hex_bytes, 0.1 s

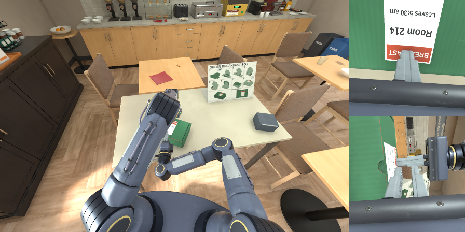R -47 672 448, 4 0 100, 0 -100 0, 14. L -14 692 570, 1 100 0, -92 1 38, 0. Base. Camera 779, 0 75 66, 100 0 0

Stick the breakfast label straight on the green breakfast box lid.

72188C7C6800800800DEE800800800800800800FFF800800800
